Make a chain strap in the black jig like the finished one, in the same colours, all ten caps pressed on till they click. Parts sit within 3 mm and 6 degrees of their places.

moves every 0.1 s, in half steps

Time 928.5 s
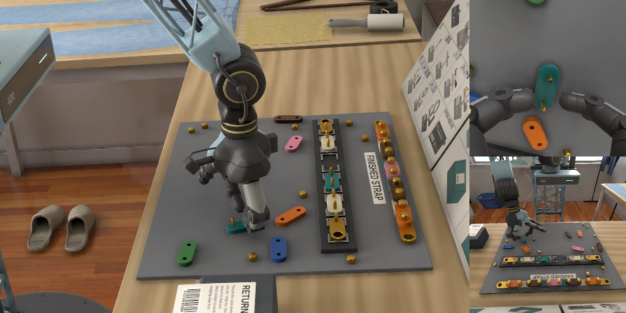C528 R490680533497600509465491593026t500474658i530624657m500523660r470625657e426516515

R500534502
R500520502
hold
hold
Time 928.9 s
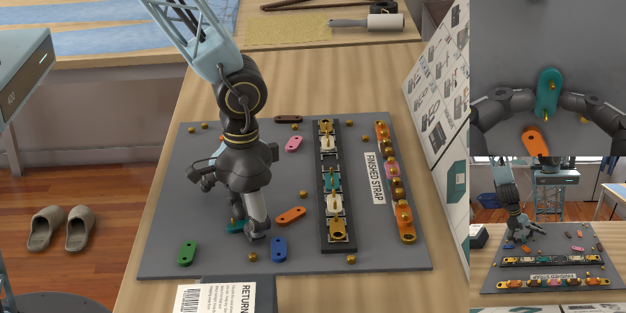C528 R490684533497600509465491593026t500474658i530624657m500523660r470625657e429519515

hold
Rt500502500m500498500
Rt500505500m500495500
hold
Rt500504500m500495500
Rt500500499m500498499r500499501
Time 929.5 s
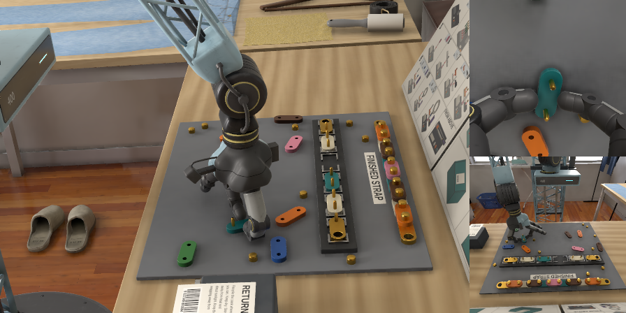C528 R490684533497600509465491593020t500477659i530624657m500521661r470625657e429519515

Rt500502498i500496504m500495497r500496504
Ri500494505r500493506
R500496500t500503498i500493506m500495498r500493506
R500488500i500492506r500494505
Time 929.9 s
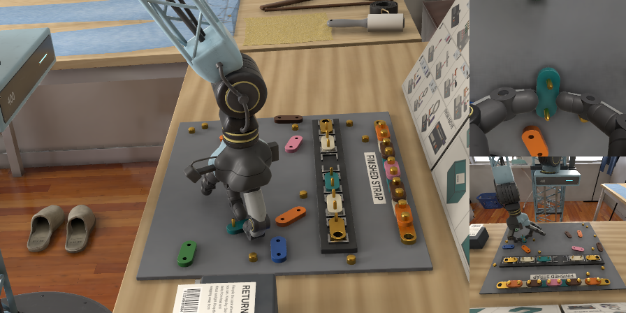C528 R490683533497600509465491593019t500477657i530619662m500519659r470618662e429519515

R500474500500498500500t500503498i500492506m500495498r500494505
R503460504500494500500t500504499i500492506m500494498r500494505
R515452518502482502500i500492505m500493497
R530452533502470502500t500505498i500492505r500495503
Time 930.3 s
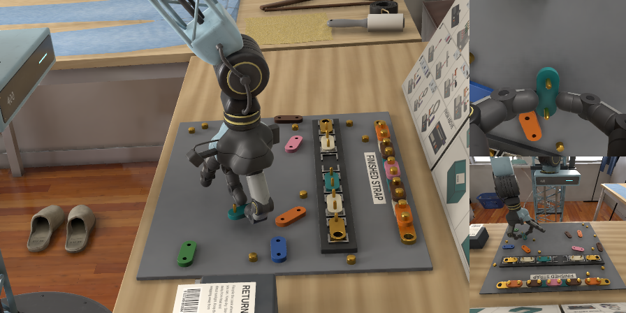C528 R492675535496600509457490590018t500477658i530609669m500519660r470612667e425515516

R542462546502464502500i500492505m500492497r500496503
R550476554500462500500i500492505r500496503
R553490558500462502500i500492504r500495503
R555496560502462502500r500498501
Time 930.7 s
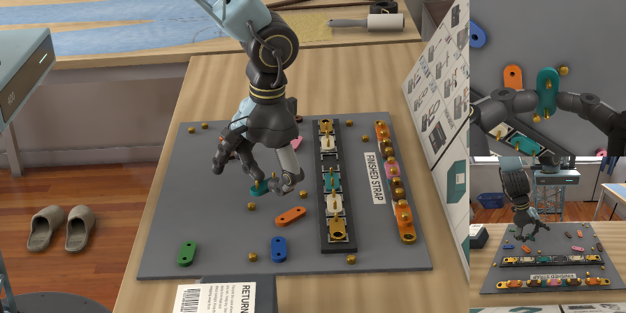C528 R502670546492599508434489575018t500477658i530600674m500519660r470606671e430517518

R553500560502462502500
R553500558502462500500i500496502r500498501e542536511
R555500562502462500500r500496502e543536513
R554500558500464500500e545536517
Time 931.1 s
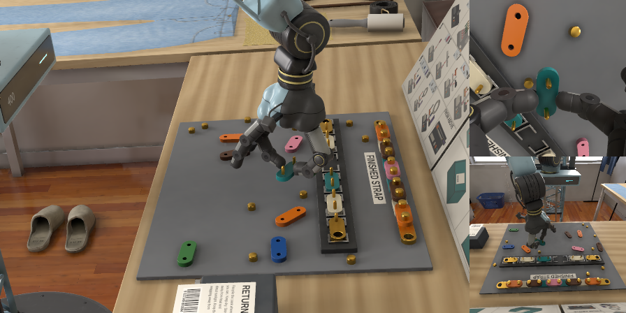C528 R513670559490599507417488554018t500477658i530595676m500519660r470604672e439524521

R555500560500464500500m500492496r500496502e547534524
R553502560500462500500r500496502
R553502560502462500500
R553504560500462500500r500496502
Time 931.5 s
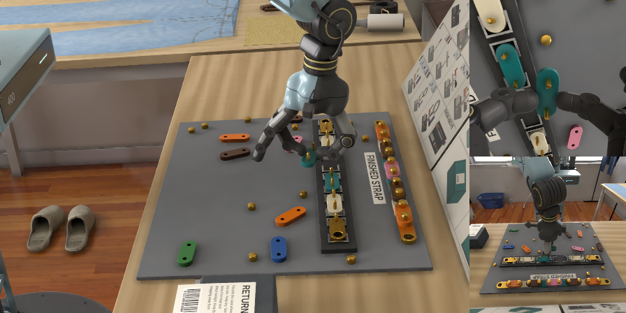C528 R524671571488599504405487529018t500477658i530595677m500519660r470600674e449532526

R553512558500462500500
R548520555500464500500
R533528537500476500500r500498501
R518528519500486500500
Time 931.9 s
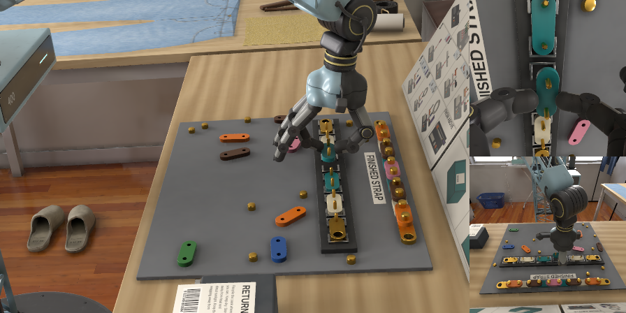C528 R532675580486599501401486508018t500477658i530595677m500519660r470598675e458541533

R505520505
R502510502
hold
hold
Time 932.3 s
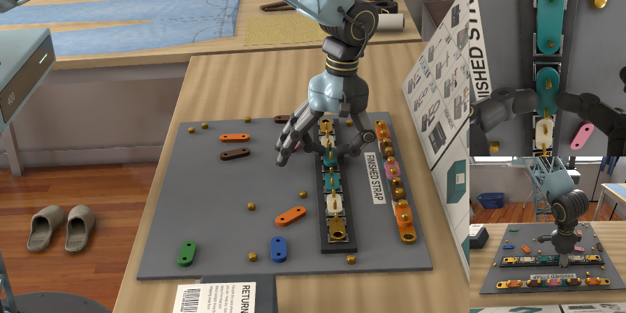C528 R533677581486599501401486507018t500477658i530595677m500519660r470597676e460543533

hold
R498504498
R498508498
R498512498
R498512500
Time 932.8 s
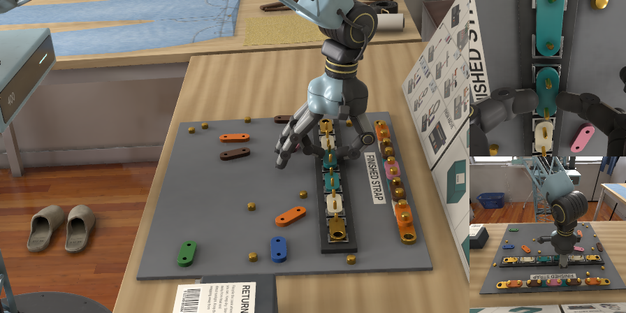C528 R533679581486599501401486507018t500477658i530595677m500519660r470597676e460544533

R501508504
R503504506
R503506504
R500506500
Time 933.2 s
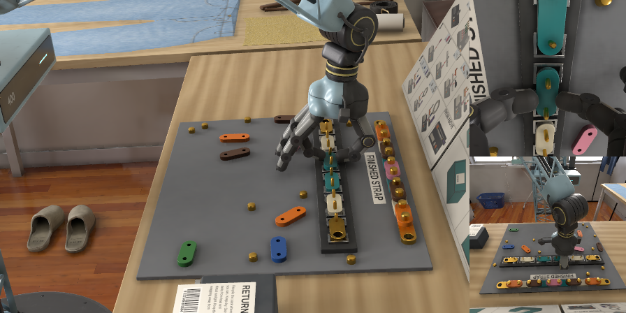C528 R533680581486599501401486507018t500477658i530595677m500519660r470597676e461545534

hold
R498506498
hold
hold
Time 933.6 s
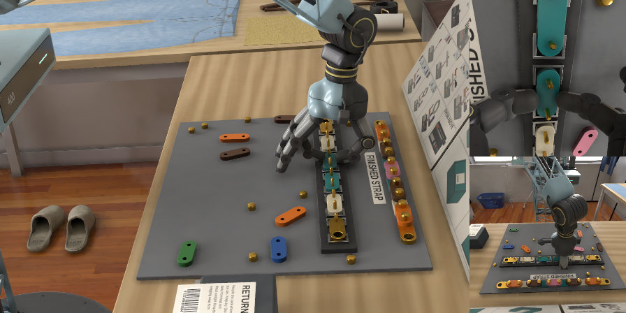C528 R533681581487599501401486507018t500478657i530595677m500519660r470597676e461545534

hold
R500500500t500502500m500495498
Rt500499500m500499500
Rm500501500
hold
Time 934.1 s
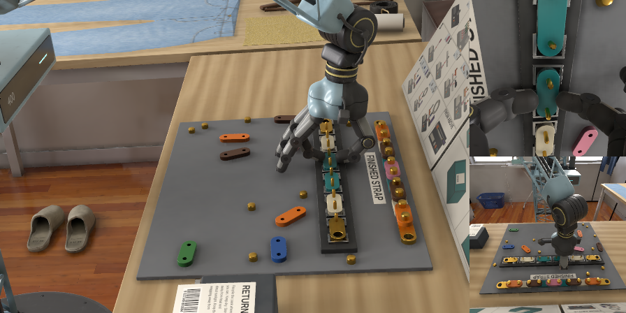C528 R533681581486599501401486507019t500477657i530595677m500519661r470597676e461545534

Rt500498500m500502500
Rt500498500m500502500
Rt500497500i500504498m500504500r500503498
R500496500t500498500i500516491r500515491
R500480500i500523486r500517490
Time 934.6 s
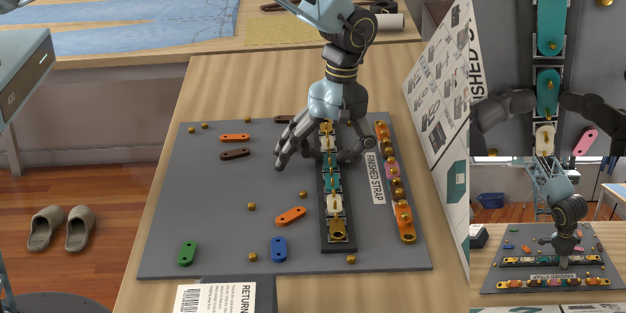C528 R533680581486599501401486507025t500475657i530603672m500524661r470604672e461545534

R496464501500502500500i500522486r500516490
R484456511500514500500i500515489r500515489
R470462523500526498500i500509493r500511491
R461474533500536498500i500505495m500499500r500508493e479456508
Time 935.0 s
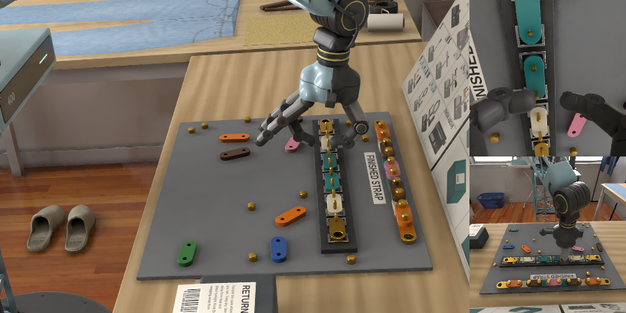C528 R529672584488599502403487519026t500474657i530622659m500524661r470621660e457537534

R455484536500538498500i500503497r500504496
R453492536500540500500
R454494538500540500500i500502499
R454498538500540500500
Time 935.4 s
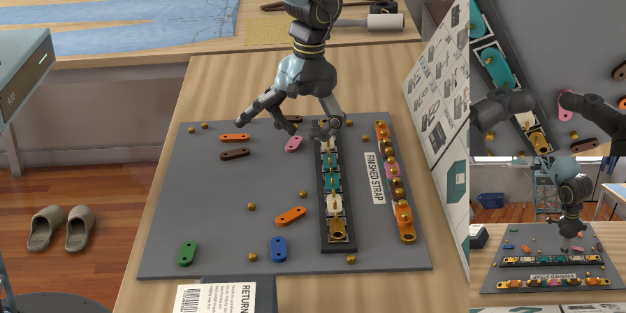C528 R519671592490599505412489546026t500474657i530625657m500523661r470624657e454529538

R453500536500538498500r500501500
R453498536500538498500
R451498537498540500500
R454498538498540500500
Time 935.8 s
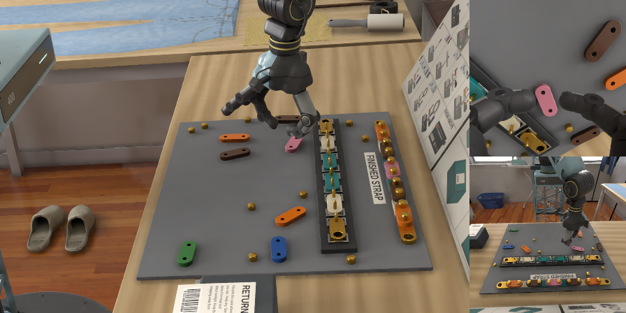C528 R510671600493599507429490570026t500474657i530625657m500523661r470625657e451520545

R453500536500538500500
R452500539500538498500
R451500537498540500500
R454498538498540500500
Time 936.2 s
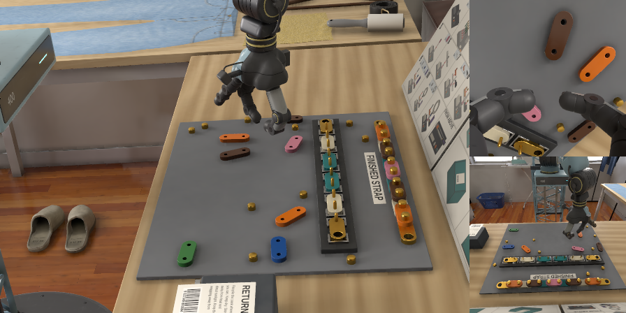C528 R500671608496600508452491587026t500474657i530625657m500523661r470625657e448512555

R454500538498538500500
R453502536498538498500
R454502538498540498500
R454506538498540500500
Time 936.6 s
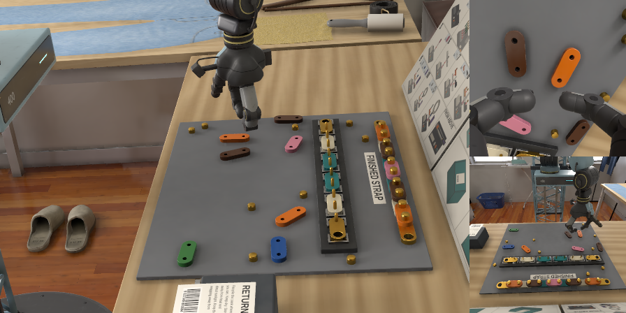C528 R491671616499600507478493597026t500474657i530625657m500523661r470625657e445505568

R457510536498536500500
R466520526498528500500
R479524518500518500500
R489520508
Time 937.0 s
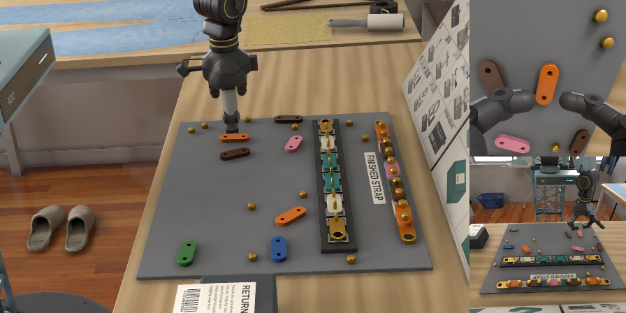C528 R485675621500600507497493600026t500474657i530625657m500523661r470625657e445504580

R496510503500502500500
hold
R500500500
hold
hold
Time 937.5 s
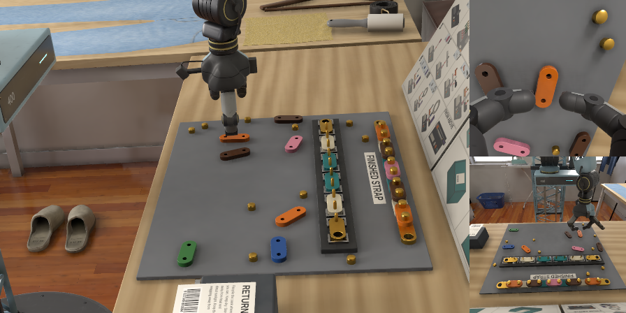C528 R484676621500600507497493600026t500474657i530625657m500523661r470625657e446504581

R500508500
R500518502500502500500
R500528502
R500530502
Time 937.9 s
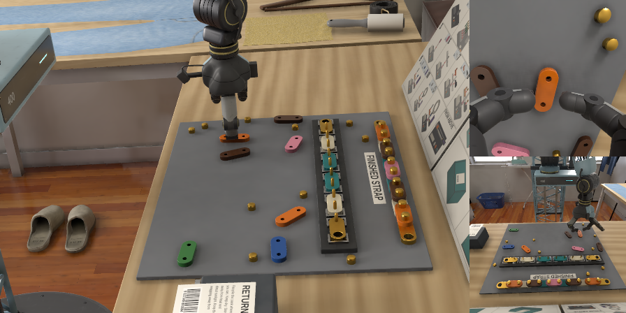C528 R484679622500600507498493600026t500474657i530625657m500523661r470625657e448506583

R500526500
R500520500
R498512500
hold
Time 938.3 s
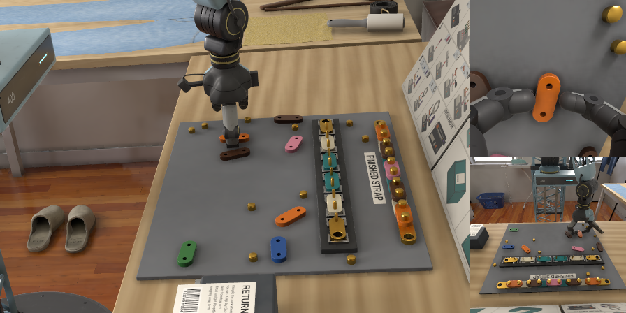C528 R485684622500600507498493600026t500474657i530625657m500523661r470625657e451509585

hold
hold
Rt500503501m500496500
Rt500505501m500494500
hold
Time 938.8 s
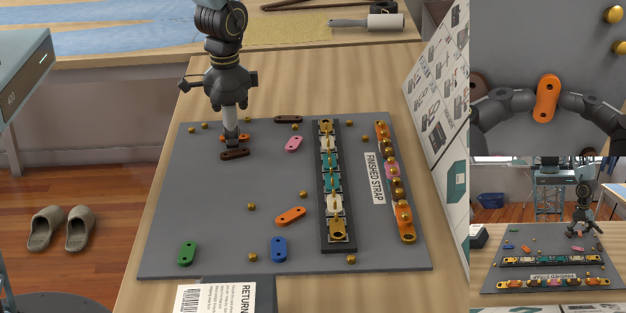C528 R484684622500600507498493600022t500476658i530625657m500521661r470625657e451509585

Rt500500499m500499499
Rt500501498i500498502m500496497r500498501
Rt500502498i500495504m500494496r500495504
R500496500i500494506r500494505
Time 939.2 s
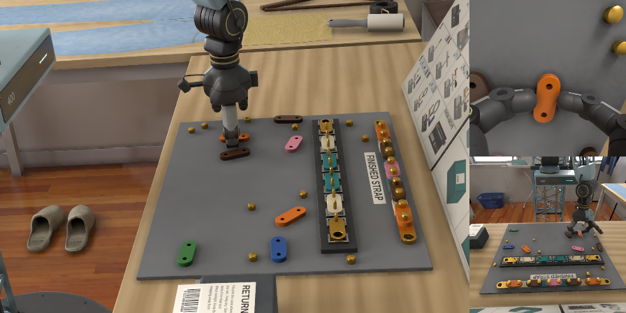C528 R484684622500600507498493600020t500476658i530623658m500520660r470622659e451509585

R500490500t500503499i500494505m500495499r500492506
R500480500i500492506r500492506
R502468500500496500500t500504499i500492506m500496499r500492506
R508460499500486500500t500505498i500492506m500494498r500492505
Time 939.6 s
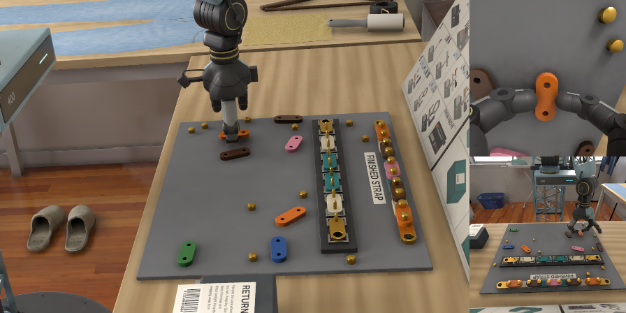C528 R485680622500600507497493600018t500477658i530614665m500518660r470614665e448507583

R517458495500474500500t500506498i500492505m500493497r500492505
R527464493500464502500i500492505r500492505
R537472490500462502500i500493504m500492496r500492505
R543480489502462500500i500493504r500492505
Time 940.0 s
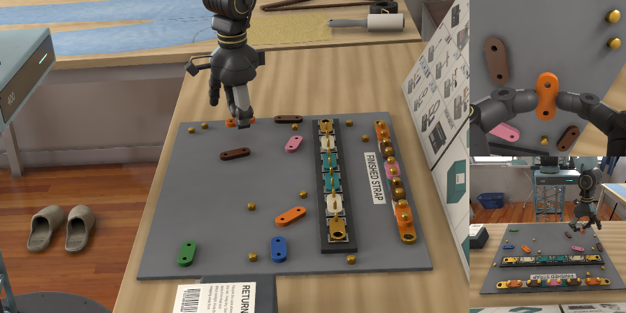C528 R490672620498600506474494596018t500477658i530605671m500519660r470605671e446506573

R547488488502462500500i500493504r500492504
R547492488500462500500
R549494490500462500500
R549496490500462500500i500497501r500497501
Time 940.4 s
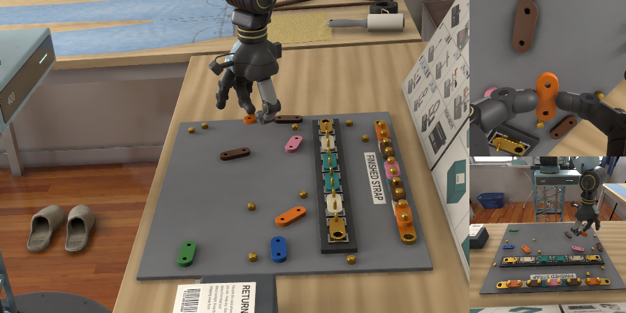C528 R499670618496600506449493586018t500477658i530599675m500519660r470597675e449511565

R549498490500462500500
R549502488500462500500
R547502490502462500500t500506497i500497501
R549500488502462498500
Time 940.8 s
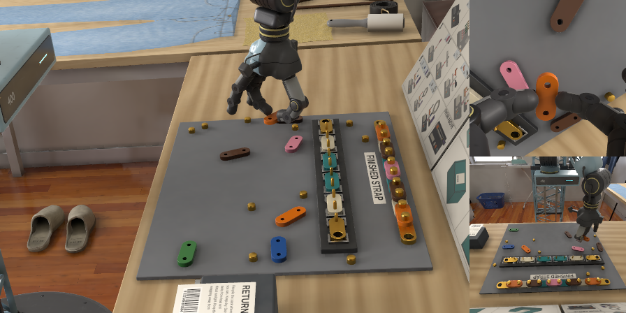C528 R509670615495600505427493568018t500477658i530596676m500519660r470595676e454518558

R549500488500462498500
R547500490500462500500
R549500488500462500500
R549500488500462500500e520540476
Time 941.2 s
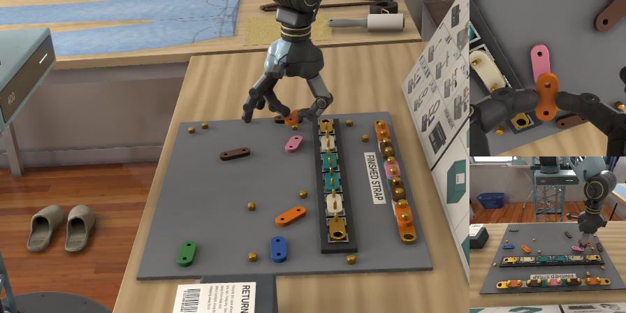C528 R519670613493600503411493545018t500477658i530594676m500519660r470595676e458525553

R547502490500462498500
R547504490500462498500
R547502488500462500500
R543504491500468500500
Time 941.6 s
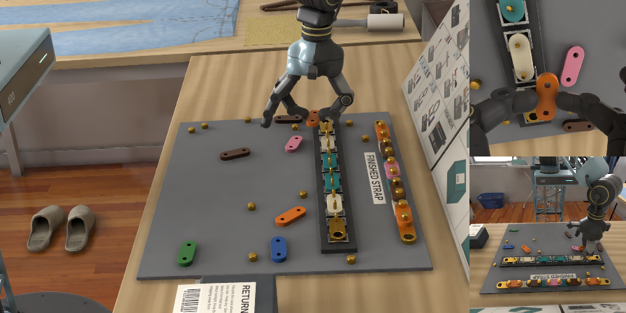C528 R529670610493600501402493519018t500477658i530594676m500519660r470595676e462534550

R537510492500478498500
R523512494500486498500
R511506496
R504502497
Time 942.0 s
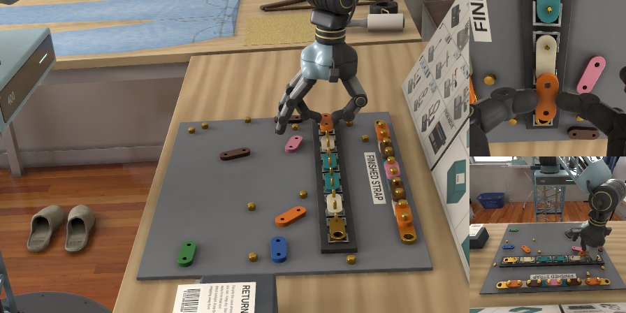C528 R535672609493600500401493507018t500477658i530594676m500519660r470595676e464538549

hold
hold
R501506504
R501510506
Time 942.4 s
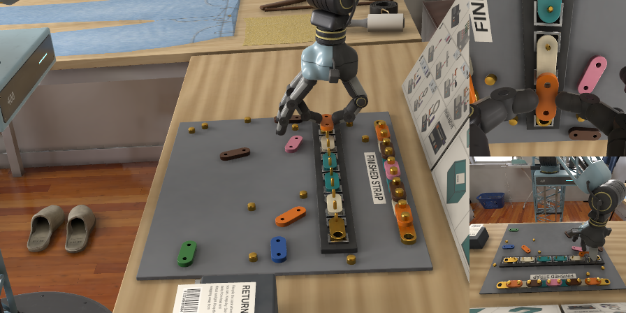C528 R535673609493600500400493507018t500477658i530594676m500519660r470595676e465538549

R501514504500498500500
R500514500
R498516500
R500518500
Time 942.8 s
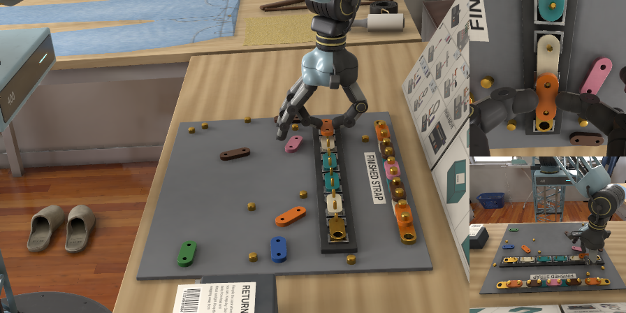C528 R535676610493600500400493506018t500477658i530594676m500519660r470595676e466540550

R500516500
R500512500
R498508502
hold
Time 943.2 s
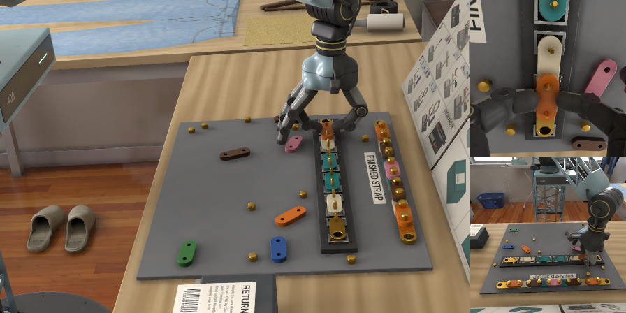C528 R535678610493600500400493506018t500478658i530594676m500519660r470595676e467542550

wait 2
R500502500t500503499m500496499
Rt500500501m500499500
Rt500499500m500501500
R498502500
Rt500498500m500502500
Rt500498500m500502500
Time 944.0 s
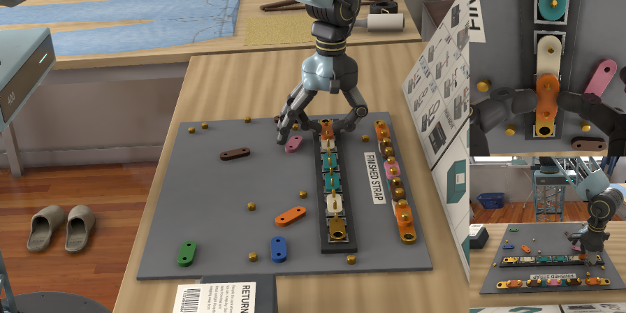C528 R535678610493600500400493506020t500476658i530594676m500520660r470595676e467542550

Rt500494500i500502499m500506500r500502499
R500496500t500491500i500515492m500509500r500514492
R500482500t500489500i500517491m500511499r500520489
R498470502500498500500t500493500i500517490m500508500r500518490
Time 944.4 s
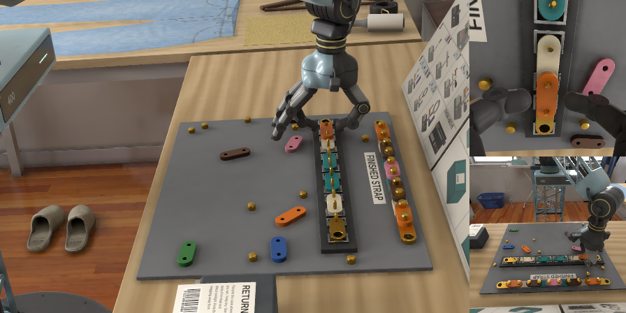C528 R535676610493600500400493506038t500468658i530608669m500530660r470609668e466541550

R489466516500488500500i500516489r500513491
R479470532500474500500i500514490m500502500r500512491
R473480543500466500500i500511492
R472488547500464500500r500507495
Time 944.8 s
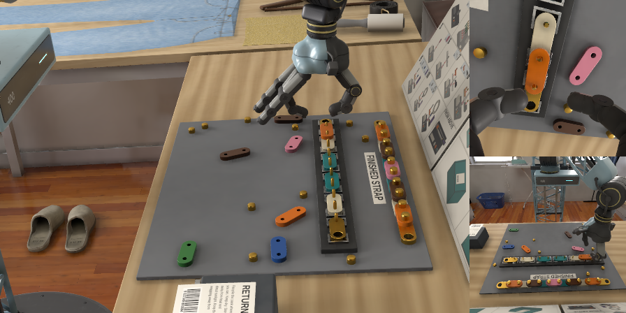C528 R530671616493600499401493488044t500466658i530624658m500533660r470624658e465537552

R472494547500466500500i500502498e504502511
R471496545500466500500
R471500545500464502500i500503497r500501498
R472500547500464502500r500502498
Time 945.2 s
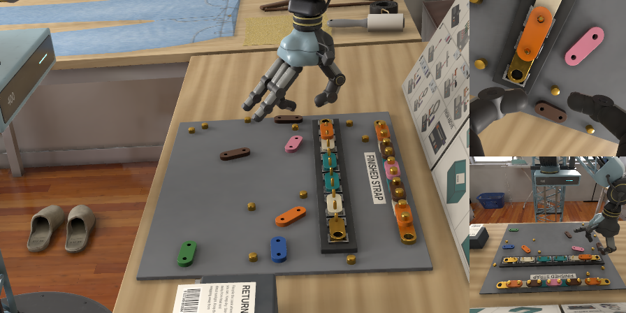C528 R524671626494600497407493463044t500465658i530622660m500533660r470622659e466537555

R470502548502464500500r500503497
R469504546502464500500r500505496
R471508545500466500500
R473514543500468500500r500503497
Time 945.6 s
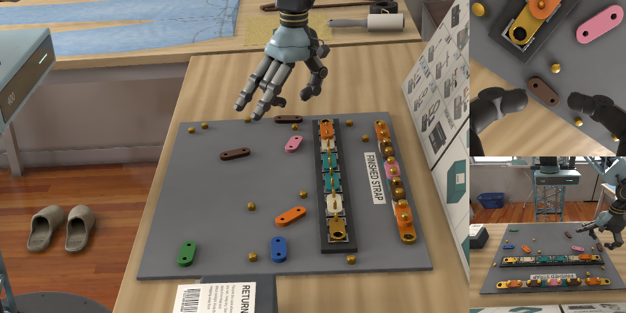C528 R519672636495600496420493441044t500465658i530622659m500533660r470625657e467538559

R479522534500476500500
R489524516500486500500
R495518507500494500500
R496508503r500499501
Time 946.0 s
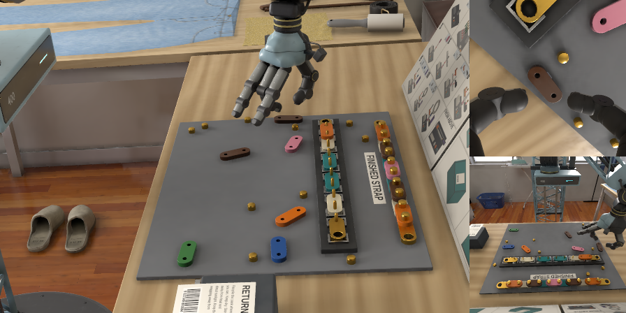C528 R516676639495600495426493433044t500465658i530622659m500533660r470625656e469540562

hold
hold
R500508500
R500518502
R500528502
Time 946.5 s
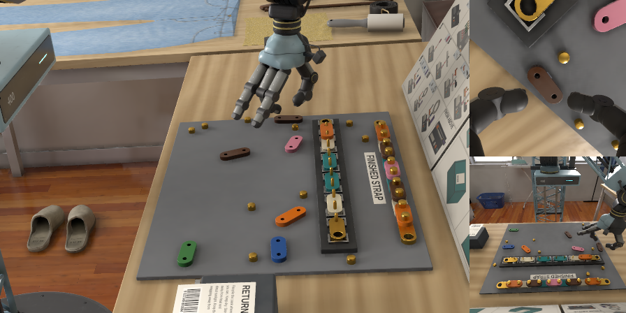C528 R516678640495600495426493434044t500465658i530622659m500533660r470624657e470542563

R500530502
R500526500
R500520500
R500512500
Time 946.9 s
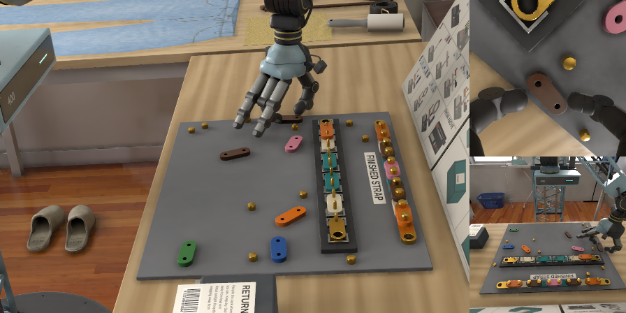C528 R516683640495600495426493434044t500465658i530622659m500533660r470624657e472545564

hold
hold
hold
Rt500505500i500502498m500496500
Rt500506500m500495500
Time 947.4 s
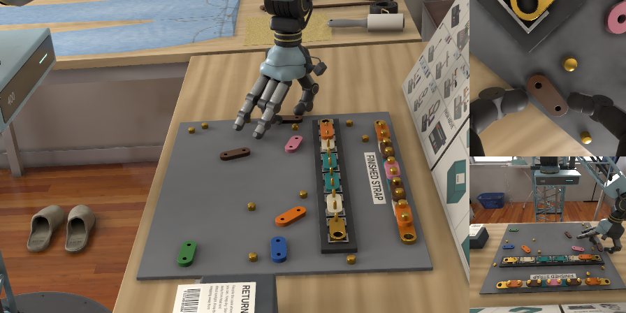C528 R516684640495600495426493434041t500467658i530622659m500531660r470624657e472545564

Rt500506500m500495500
Rt500504500i500503497m500495500
Rt500503500m500495500
Rm500495500
